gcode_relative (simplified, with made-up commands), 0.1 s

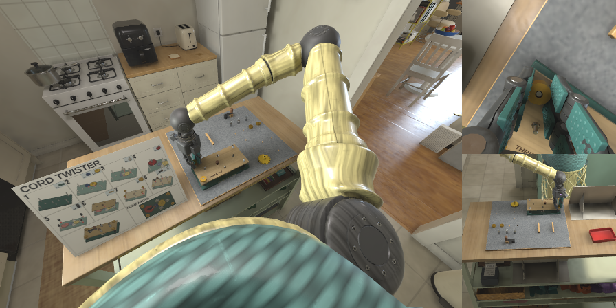R 591 -186 989, 0 0 -100, 23 -97 0, 23. Base. Head -36 50. Camera 113 -46 1593, 52 -38 -76, -59 -81 0

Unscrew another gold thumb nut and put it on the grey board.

G91 G1 X0.0 Y0.0 Z0.0 A0.1 B0.0 C11.0 S0.0
